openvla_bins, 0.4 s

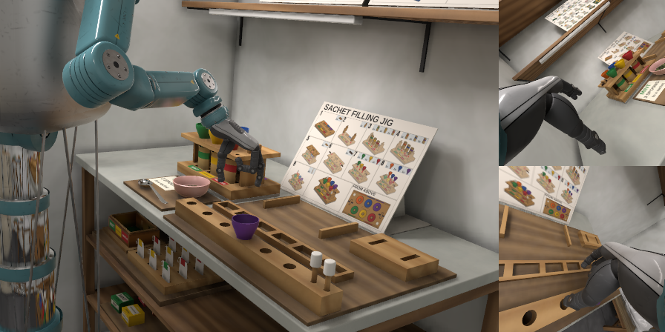R -22 29 1228, -7 96 26, 98 12 -16, 46, tips 15 5 125, 15 89 125, 6 44 74. L -490 -218 1692, 44 82 36, -86 50 -10, 96, tips 15 12 123, 21 -106 124, 4 -106 125. Base. Camera 495, 7 -96 -26

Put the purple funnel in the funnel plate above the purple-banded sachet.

139 158 72 128 128 128 122 128 128 128 128 128 128 128 128 128 128 128 128 128 128 128 255 128 128 128 128 128 128 128 128 128 128 128 128
